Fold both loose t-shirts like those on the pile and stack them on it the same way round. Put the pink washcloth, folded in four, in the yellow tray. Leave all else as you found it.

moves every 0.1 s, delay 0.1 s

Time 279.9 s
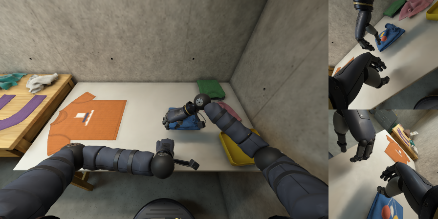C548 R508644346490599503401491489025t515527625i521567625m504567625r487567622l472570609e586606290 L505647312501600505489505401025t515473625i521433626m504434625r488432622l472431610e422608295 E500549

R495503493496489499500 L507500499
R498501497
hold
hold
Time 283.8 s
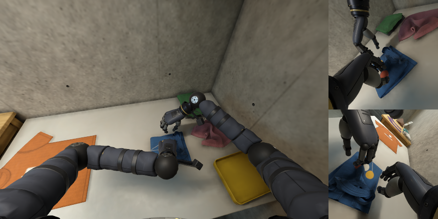C548 R507645344491600498402491480025t515527625i521567625m504567625r487567622l472570609e583606292 L507647312501600505491505401025t515473625i521433626m504434625r488432622l472430610e424608295 E500549

R495515498499500503500 L508512507499497502500
R495517497499500503500 L510514507499497502500
R496515498500500503500 L509513506499498501500
R496515499 L508513505500498501500
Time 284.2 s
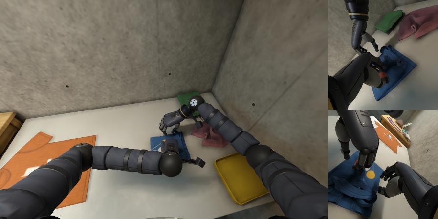C548 R505650343488599497403488480025t515527625i521567625m504567625r487567622l472570609e581608290 L510652315498600504494504400025t515473625i521433626m504434625r488432622l472430610e428610295 E500549

R498514499500500501500 L507513504500499501500
R500514499 L506513502499500502500
R502513500 L506513501
R504511501 L507511501499500501500
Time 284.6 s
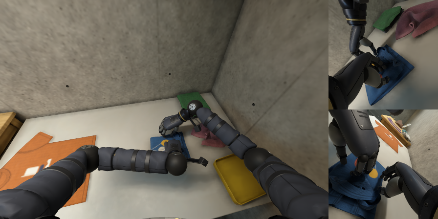C548 R504657343486599497403486480025t515527625i521567625m504567625r487567622l472570609e579610289 L513658316496600503495503400025t515473625i521433626m504434625r488432622l472430610e433612294 E500549

R505508501 L506508501
R508505502 L508505502e509499503
R511503502 L511502502499500500500
R515502502 L515500503
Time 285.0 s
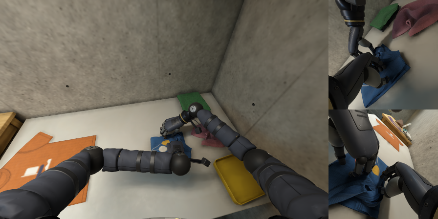C548 R507660344486599498403486480025t515527625i521567625m504567625r487567622l472570609e581610288 L516661317495600502495502400025t515473625i521433626m504434625r488432622l472430610e437612294 E500549

R519501503500500499500 L518500503
R522501504 L520500503
R523501504500500499500 L521500503
R522501503500500499500 L521501503
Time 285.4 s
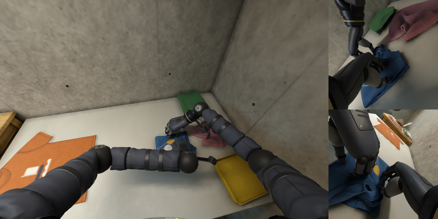C548 R516660345487599498403487480025t515527625i521567625m504567625r487567622l472570609e585609287 L524661318495600502495501400025t515473625i521433626m504434625r488432622l472430610e445612294 E500549

R521500503500500499500 L520501503
R520500503500500499500 L518500502e518496501
R517500503500500499500 L516500502
R513500502 L511500501i500500499
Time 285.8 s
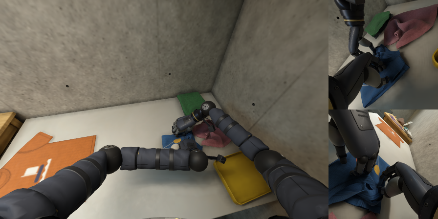C548 R524661346489599498403488480025t515527625i521567625m504567625r487567622l472570609e588608286 L532661319495600502495501400025t515473625i521433626m504434625r488432622l472430610e453611294 E500549

R508500501500500499500 L507500499
R503498501 L503497498501499499500
R501494502500498500500 L501494496502498499500
R500488502500497501500 L500490494503496498500i500500501
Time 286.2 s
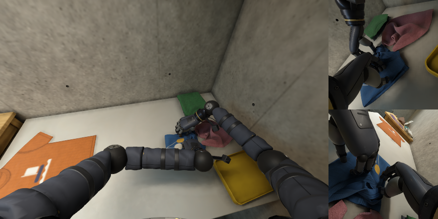C548 R528660347490599498403489480025t515527625i521567625m504567625r487567622l472570609e589607287 L535661319496600502496502400025t515473625i521433625m504434625r488432622l472430610e455611294 E500549

R499484503500496502500 L499486493504495498500
R499482503500495502500 L497483492505495497500
R499482503499495502500 L497482492505495497500
R499488503 L497489495503496499500
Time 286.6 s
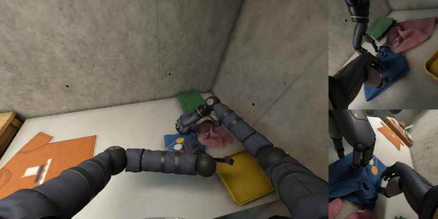C548 R527653348487599497404487474025t515527625i521567625m504567625r487567622l472570609e589605289 L534654316499600509503509400025t515473625i521433626m504434625r488432622l472430610e454612293 E500549

hold
hold
hold
R492501496500502501500 L491503505498502500500
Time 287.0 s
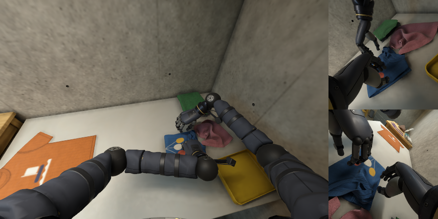C548 R527651348487599496405486472025t515527625i521567625m504567625r487567622l472570609e588604290 L534652315499599510506510401025t515473625i521433626m504434625r488432622l472430610e455612292 E500549

R485502493500504502500 L482506511496503499500e478497507
R485503493499503502500 L481508511495502499500
R490504495499502502500 L486509508496501500500
R496507496500502502500 L491511504497501500500
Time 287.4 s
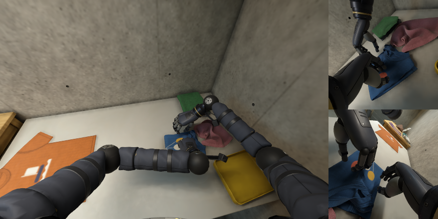C548 R522652346484599496404483476025t515527625i521567625m504567625r487567622l472570609e588607288 L528655319500600505503505400025t515473625i521433626m504434625r488432622l472430610e447611294 E500549

R501510497500501503500 L495512501498501500500
R503513499 L497513500
R502515500499500502500 L498513500499500500500
R501511500 L499508500
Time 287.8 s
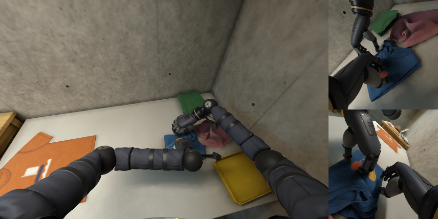C548 R522657345481598496405480478025t515527625i521567625m504567625r487567622l472570609e587609286 L525661320500600502502502400025t515473625i521433626m504434625r488432622l472430610e444613293 E500549

L499503500
hold
hold
R500500500 Lm500499501
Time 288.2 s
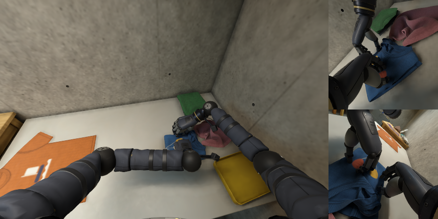C548 R522659345480598495405479478025t515527625i521567625m504567625r487567622l472570609e587609286 L525662319500600502502502400025t515473625i521433626m504433625r488432622l472430610e444613293 E500549

hold
Li500500499
hold
Lt499500500i500499499
R501500500
R506501501 L498501499r499501500
R512501503 L495501499i500500501
R515502504 L493501499
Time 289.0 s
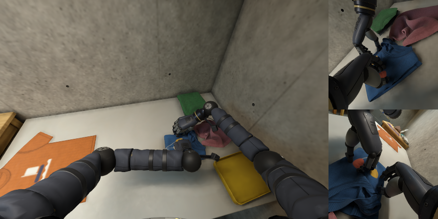C548 R524659345480598495405479478025t515527625i521567625m504567625r487567622l472570609e587609286 L525662319500600502502502400025t515473625i521433625m504433626r487433622l472430610e443613293 E500549

R514501503 L493500499m499499500
R513501503 L493500498
R512501503 L493501498r501500499
R510500503 L494501499
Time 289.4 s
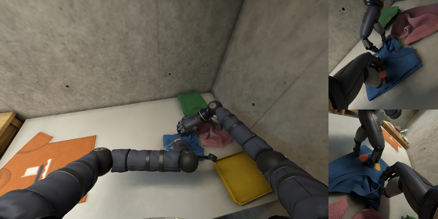C548 R530660347480598495405479478025t515527625i521567625m504567625r487567622l472570609e589608286 L522662319500600502502502400025t515473625i521433625m503433625r487433622l472430610e441613292 E500549

R509500502 L494500499i501500500
R508500502 L494500499e495498502
R506500502 L495501499t500501499m501500499e496498502
R504500502 L495501499r500500501
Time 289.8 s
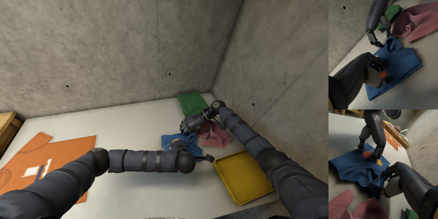C548 R534660348480598495405479478025t515527625i521567625m504567625r487567622l472570609e590607286 L519662318500600502502502400025t515473624i522433625m503433625r488433621l472430610e438613293 E500549

R503500501 L495500499m501500500
R501497501 L495500499i499501500m500499500r500501501l500502500
R500494501 L495501499t501494499i499504499m500501500r500505500l500506500
R499489502500500499500 L496501499t501486497i499508498m500503499
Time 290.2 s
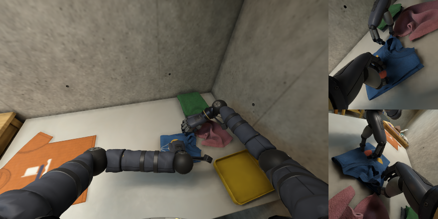C548 R535659348480598495405479478025t515527625i521567625m504567625r487567622l472570609e590606286 L517662318500600502502502400025t515474623i521434625m504433625r488433622l472431610e436613293 E500549

R499484502501500498500e506493504 L496500499t502480494i499510497m500505499
R499481503501500498500e507492504 L496500499t501486496r500503500
R499481502 L497500499t500497500i500502500m500502500r500503500l500502500
R499487502500500499500 L498500500t499504503i500499501m500500501r500503500
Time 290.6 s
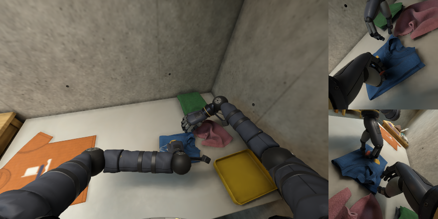C548 R535652349482598496404482477025t515527625i521567625m504567625r487567622l472570609e593604288 L516662317500600502502502400003t516458620i520442623m504437624r488438622l472436610e435613292 E500549

Lt499506503r500503500l500503500
Lr500504500l501503500
Lt500504501m500500501
Lt500503501i501499501l500502500
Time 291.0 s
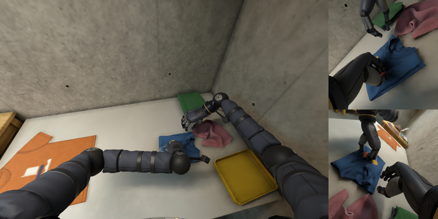C548 R535650350483598496404483478025t515527625i521567625m504567625r487567622l472570609e593603288 L515662317500600502502502400009t516464623i520441624m504438625r488441622l473440610e435613292 E500549

Lt500503501
Lr500502499
Ll500501500
hold
Lt500501500r500502500
hold
Lt500502500
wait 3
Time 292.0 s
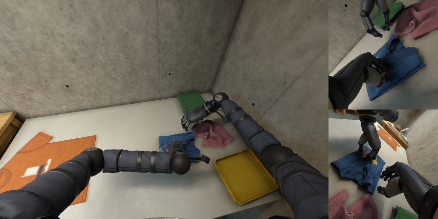C548 R535650350483598496404483477025t515527625i521567625m504567625r487567622l472570609e593603288 L515662318500600502502502400013t515467624i521441625m504438625r488443622l472442610e435613292 E500549

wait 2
Re496504498
Re490511496
Re485515495
Re483515495
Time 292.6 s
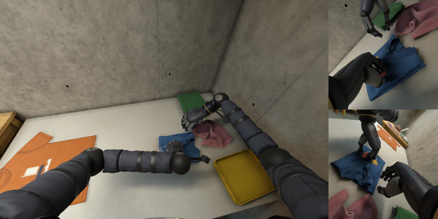C548 R535650350483598496404482478025t515527625i521567625m504567625r487567622l472570609e589607287 L515662317500600502502502400013t515467624i521441625m504438625r488443622l472442610e435613292 E500549

Re482513496
Re482513496
hold
Re494504499
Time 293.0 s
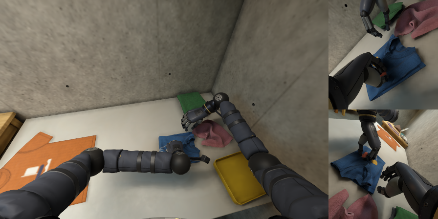C548 R535650350483598496404482478025t515527625i521567625m504567625r487567622l472570609e583612285 L516661317500600502502502400013t515467624i521441625m504438625r488443622l472442610e435613293 E500549

hold
hold
hold
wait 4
R503499483505502499500
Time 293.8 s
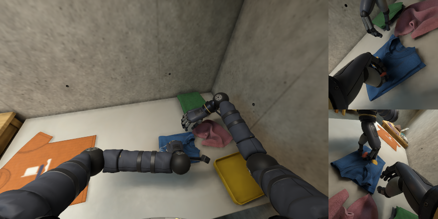C548 R535650350483598496404483478025t515527625i521567625m504567625r487567622l472570609e582612285 L515661318500600502502502400013t515467624i521441625m504438625r488443622l472442610e435613293 E500549

R505499467510503497500
R506499463511503497500
R504499470509503498500
R502500481507502499500
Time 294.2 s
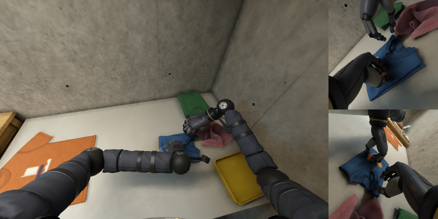C548 R536649339487599510403489479025t515527625i521567625m504567625r487567622l472570609e590618268 L515661318500600502502502400013t515468624i521441625m504438625r488443622l472442610e434613293 E500549

R500501489504501499500
R500505497
R500510502
R498514507
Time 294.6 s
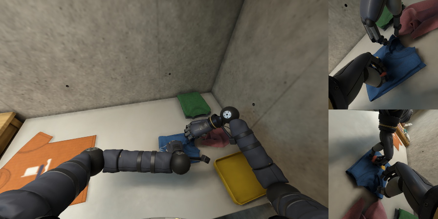C548 R537651335488598515402491481025t515527625i521567625m504567625r487567622l472570609e592619264 L515661318500600502502502400013t515468624i521441625m504438625r488443622l472442610e435613293 E500549

R497515509
R497513510
R497509510
R497507511
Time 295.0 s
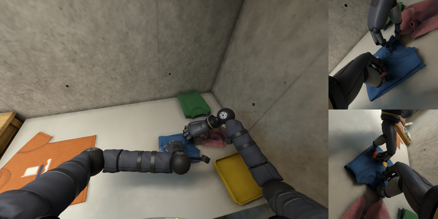C548 R536656338488598515402491481025t515527625i521567625m504567625r487567622l472570609e589620267 L516661317500600502502502400013t515468624i521441625m504438625r488443622l472442610e435613292 E500549

R497507511
R497506512
R497504511
R497503511
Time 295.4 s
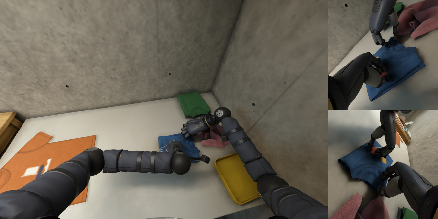C548 R535659343488598515402491481025t515527625i521567625m504567625r487567622l472570609e586619271 L516661318500600502502502400013t515468624i521441625m504438625r488443622l472442610e435613293 E500549

R497502512
R497501512501500499500
R497501511
R498501508
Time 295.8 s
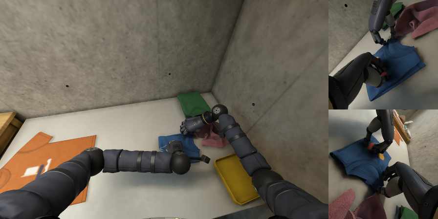C548 R533660349489598515402492480025t515527625i521567625m504567625r487567622l472570609e584618275 L515661318500600502502502400013t515468624i521441625m504438625r488443622l472442610e435613293 E500549

R498500506500500499500
R497497503
R494493500498500499500
R489488498496500498500
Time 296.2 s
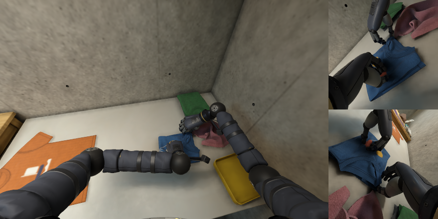C548 R532659351490598515402493481025t515527625i521567625m504567625r487567622l472570609e582617278 L515661317500600502502502400013t515468624i521441625m504438625r488443622l472442610e435613292 E500549

R484483497495499498500
R480480497494499498500
R480479497493500498500
R487486498
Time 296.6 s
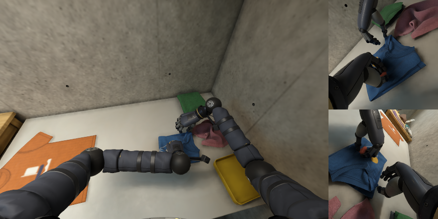C548 R525652349493600507402494480025t515527625i521567625m504567625r487567622l472570609e578615283 L515661318500600502502502400013t515468624i521441625m504438625r488443622l472442610e435613293 E500549

hold
hold
R500500500500500500500
R500500500
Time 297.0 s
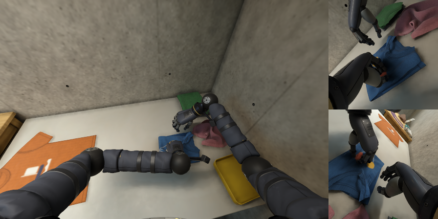C548 R523650349493600504402494481025t515527625i521567625m504567625r487567622l472570609e578615284 L515661318500600502502502400013t515468624i521441625m504438625r488443622l472442610e435613293 E500549

hold
hold
hold
hold
R489503490498500499500
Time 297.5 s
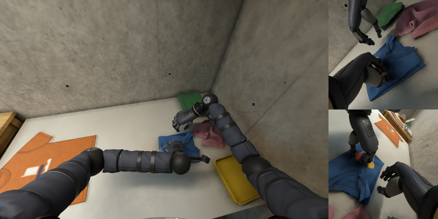C548 R523650349494600504402495481025t515527625i521567625m504567625r487567622l472570609e578615284 L515661318500600502502502400013t515468624i521441625m504438625r488443622l472442610e435613293 E500549

R479506482496499498500
R479508482496499498500
R485509487498500498500
R492512493
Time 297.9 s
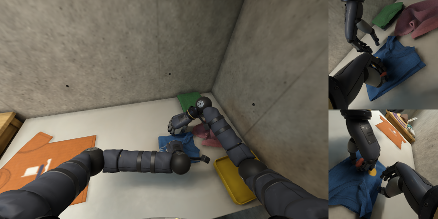C548 R516653342496600500402496480025t515527625i521567625m504567625r487567622l472570609e575617282 L516661318500600502502502400013t515468624i521441625m504438625r488443622l472442610e435613293 E500549

R497515497500500499500
R499517499500500499500
R499517499500500499500
R499511500
